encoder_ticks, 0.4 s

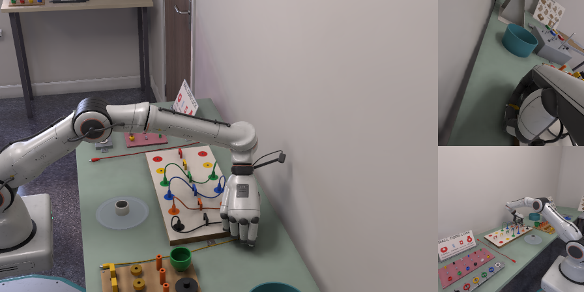R joints 9 48 57 -67 95 85, 747 -257 -4, 11 -4 -99, -37 -93 0, 0, tips 25 51 154, 26 79 155, 9 61 101, -14 57 91, -30 56 81. Torso joints 333. Base. Camera 313 -1278 1002, 25 81 -53, 96 -28 4
2155,2598,2702,1289,3129,3016,0,25,51,154,26,79,155,9,61,101,-14,57,91,-30,56,81,333,0,0,2048

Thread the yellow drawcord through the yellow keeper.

2174,2614,2668,1288,3138,2961,0,25,60,150,28,70,151,9,62,94,-15,58,84,-30,58,76,333,0,0,2048
